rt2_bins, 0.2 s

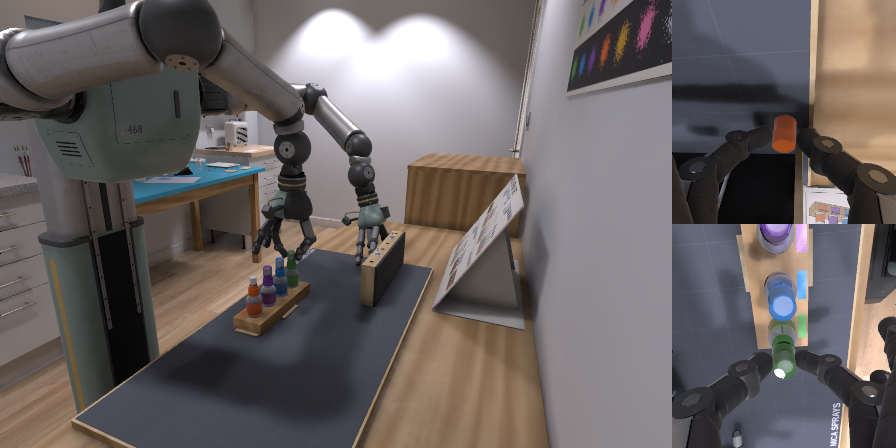R 419 74 126, -4 2 -100, -100 1 4, 16, tips 0 -18 145, 23 78 145, 0 16 146, -23 78 145. L 554 361 40, 34 -10 -94, 17 98 -4, 18, tips 0 19 145, 23 -98 133, 0 -17 146, -23 -102 129. Base. Camera 815 -634 440, -36 89 -29, 92 38 2

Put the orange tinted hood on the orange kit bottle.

0 127 128 131 128 128 128 221 128 127 128 128 128 128 128 129 128 128 128 128 128 128 128 128 128 128 235 128 125 128 128 128 128 128 131 128 128 128 128 128 128 128
